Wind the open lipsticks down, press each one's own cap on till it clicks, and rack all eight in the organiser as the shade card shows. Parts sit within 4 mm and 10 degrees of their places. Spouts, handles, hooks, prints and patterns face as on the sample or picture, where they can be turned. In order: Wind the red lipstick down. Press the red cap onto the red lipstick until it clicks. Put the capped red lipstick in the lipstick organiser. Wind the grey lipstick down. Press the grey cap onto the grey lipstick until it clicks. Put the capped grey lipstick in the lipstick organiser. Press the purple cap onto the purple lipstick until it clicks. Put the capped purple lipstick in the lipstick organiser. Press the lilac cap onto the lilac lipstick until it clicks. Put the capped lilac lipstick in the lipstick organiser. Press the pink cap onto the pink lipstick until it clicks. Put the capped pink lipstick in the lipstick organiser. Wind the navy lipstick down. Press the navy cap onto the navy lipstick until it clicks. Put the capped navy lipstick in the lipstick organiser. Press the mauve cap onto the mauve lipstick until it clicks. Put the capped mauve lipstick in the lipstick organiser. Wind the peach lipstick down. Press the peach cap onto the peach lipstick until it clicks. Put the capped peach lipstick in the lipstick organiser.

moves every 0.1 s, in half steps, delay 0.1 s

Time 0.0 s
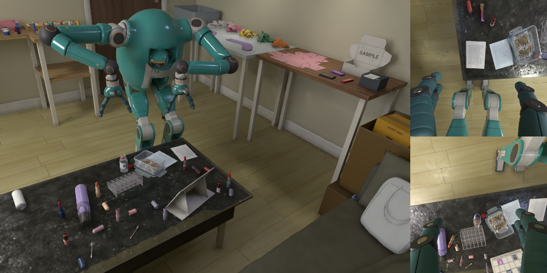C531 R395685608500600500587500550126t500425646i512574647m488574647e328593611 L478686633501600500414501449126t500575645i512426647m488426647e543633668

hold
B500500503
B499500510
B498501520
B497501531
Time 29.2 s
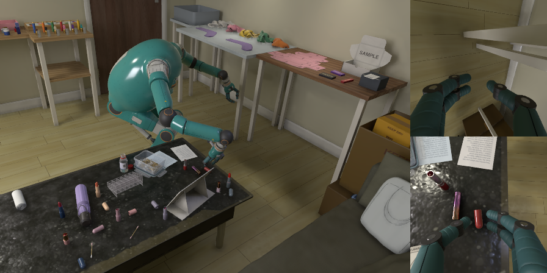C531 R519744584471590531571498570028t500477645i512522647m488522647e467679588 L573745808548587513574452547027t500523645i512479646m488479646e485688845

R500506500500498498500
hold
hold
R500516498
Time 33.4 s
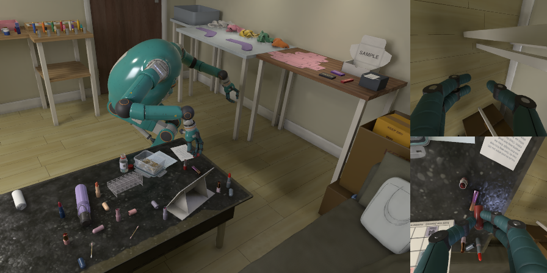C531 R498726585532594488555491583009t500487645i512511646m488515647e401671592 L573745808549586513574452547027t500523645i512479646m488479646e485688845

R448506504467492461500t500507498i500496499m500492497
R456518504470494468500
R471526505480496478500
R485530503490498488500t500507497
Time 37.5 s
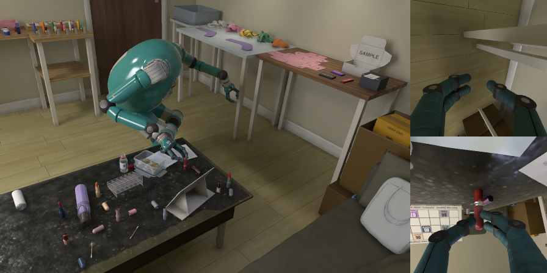C531 R484740590576549456548504588011t500486646i512511646m488516647e374694644 L573745808548587513574452547027t500523645i512479646m488479646e485688845

R500498500t500496500i500505500m500504500
R500492500t500492500i500509500m500506499
R496482501502500500500m500504499
R493468505506502503500
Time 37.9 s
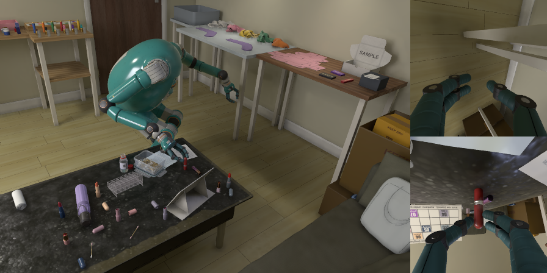C531 R484739590576549456548504588023t500480646i512518646m488521647e373692643 L573745808548587513574452547027t500523645i512479646m488479646e485688845

R493462505513504509500e488472475
R498470500527508519500e500470439
R505482495539514530500
R509490494546518537500
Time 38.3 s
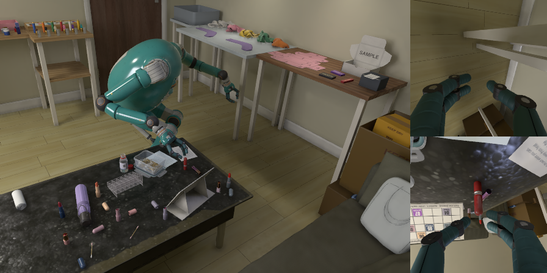C531 R483732590568562461552497585028t500477646i512521646m488522646e374686630 L573745808548586513574452547027t500523645i512479646m488479646e485688845

R511492494547522542500
R511494494548526546500
R512496492547528550500
R514496490543530553500
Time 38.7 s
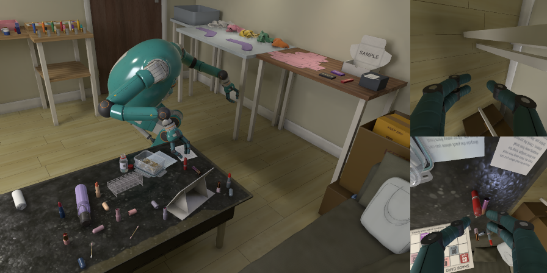C531 R485731589537590479570488570028t500477646i512521646m488522646e393681602 L573745808548586513574452547027t500523645i512479646m488479646e485688845

R512498490537530552500
R509500494527524540500
R505504497515514525500
R500504498508506512500
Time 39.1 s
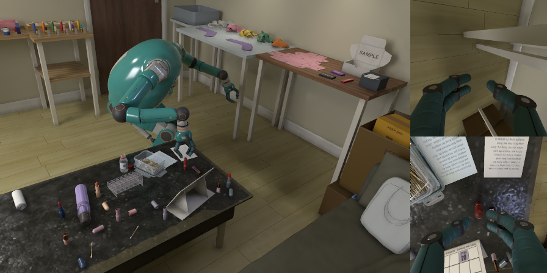C531 R487732587503600498585499552028t500477646i512521646m488522646e412676589 L573745808548587513574452547027t500523645i512479646m488479646e485688845

hold
R500500500500500500500
hold
R502502500
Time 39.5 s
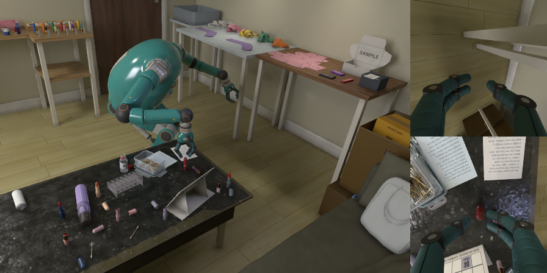C531 R487732587500600500586500550028t500477646i512521646m488522646e413676588 L573745808548586513574452547027t500523645i512479646m488479646e485688845

R502510498e501512504
R501518496
R500522498
R500522500
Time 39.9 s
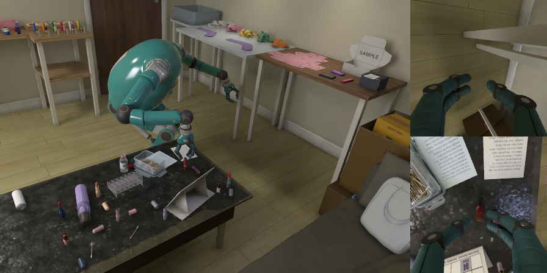C531 R487735587500600500586500550028t500477646i512521646m488522646e413678589 L573745808548586513574452547027t500523645i512479646m488479646e485688845

R500518500
R500514500
R500510500
hold
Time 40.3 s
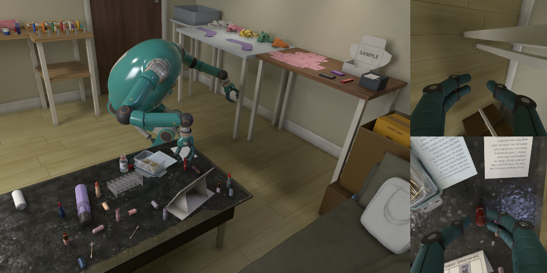C531 R487739587500600500586500550028t500477646i512521646m488522646e413679590 L573745808548587513574452547027t500523645i512479646m488479646e485688845

R500502500
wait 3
R500498500t500505500i500496500m500495500
hold
Rt500505500i500496500
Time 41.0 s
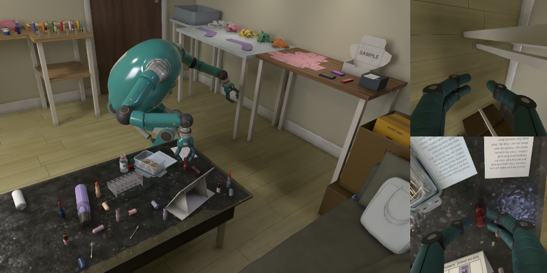C531 R487739587500600500586500550024t500479646i512520646m488520646e413679590 L573745808548587513574452547027t500523645i512479646m488479646e485688845

R500502500t500505500i500495500m500495500
Rt500505500m500495500
Rt500505500i500495500m500495500
Rt500505500i500495500m500495500
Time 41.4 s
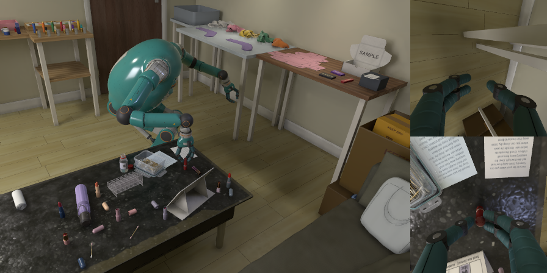C531 R487739587500600500586500550013t500485646i512515646m488515647e413679590 L573745808548587513574452547027t500523645i512479646m488479646e485688845

Rt500501500i500495500m500495500
Rt500510495i500493497m500493497
Rt500521489i500486493m500486493
R500504500t500528483i500480489m500480489
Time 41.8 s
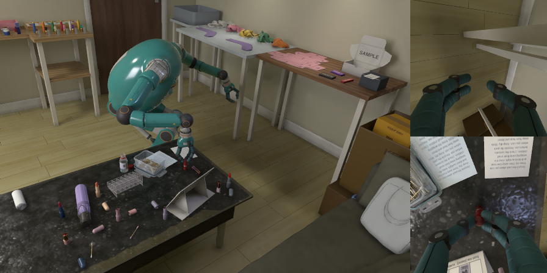C531 R487739587500600500586500550008t500487645i512512647m488511646e413679590 L573745808548587513574452547027t500523645i512479646m488479646e485688845

R500508500t500526485m500482491
R500512500i500479490
R500516500m500482492
R498520500
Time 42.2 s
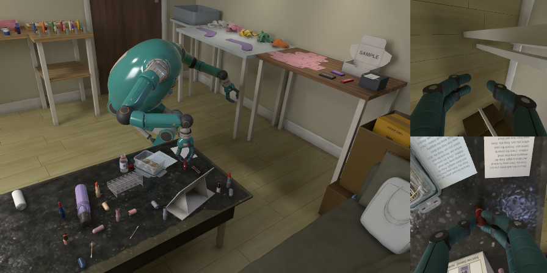C531 R487740587500600499586500551005t500490644i512512646m488510645e413680590 L573745808549586513574452547027t500523645i512479646m488479646e485688845

R498526500
R498528500
R496528501
R496528501
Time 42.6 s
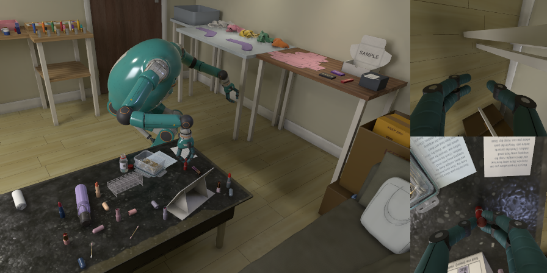C531 R488741586501600499586500551004t500491643i512514646m488510645e413680590 L573745808549586513574452547027t500523645i512479646m488479646e485688845

R496524501
R494512499
R494500499
R496494501
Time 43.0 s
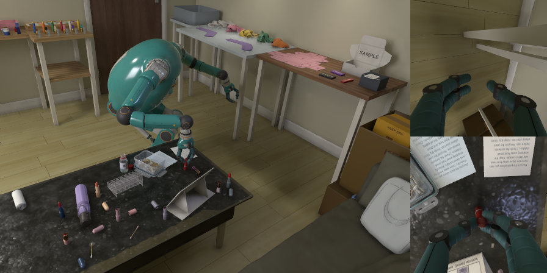C531 R487741586500600500586500551004t500491643i512514646m488510645e413680590 L573745808548587513574452547027t500523645i512479646m488479646e485688845

R498486502
R500480500
R500480500
R500486500
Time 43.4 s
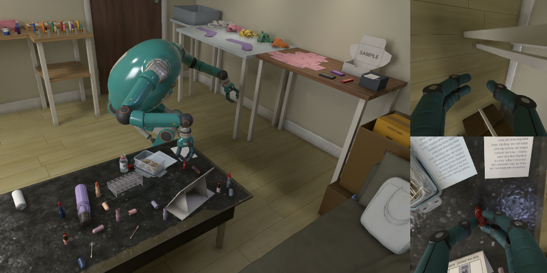C531 R487738587500600500586500551004t500491643i512514647m488509645e413679589 L573745808548586513574452547027t500523645i512479646m488479646e485688845

R500492500
R500496500
hold
hold
